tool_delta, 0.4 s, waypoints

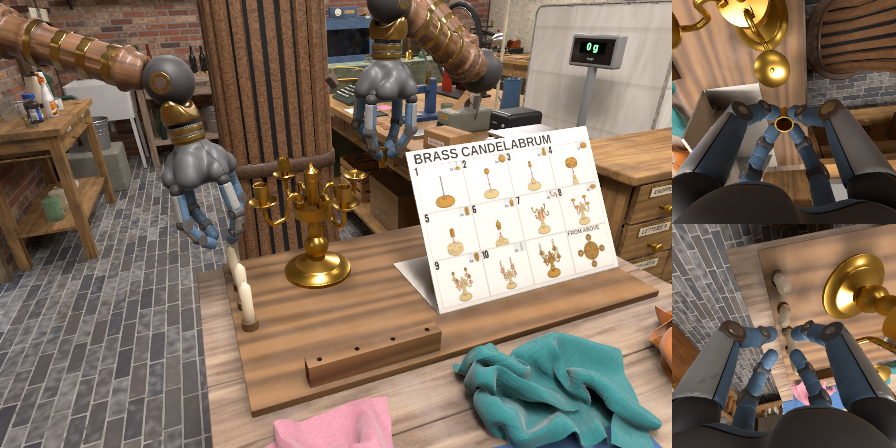R -233 368 725, 17 98 -7, 80 -18 -58, 33, tips 0 -27 179, 27 0 179, 0 26 179, -26 0 179. L 89 264 889, -3 100 -1, -84 -2 55, 21, tips 0 21 178, 21 0 179, 0 -20 178, -20 0 178. Base. Camera 515, -2 44 90, 100 4 0

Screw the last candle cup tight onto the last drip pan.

R499500500500500500501t500500500i500500499m500501500r500500500 L546530480500502457485t500491495i485501492m500514492r514500492 B500500500
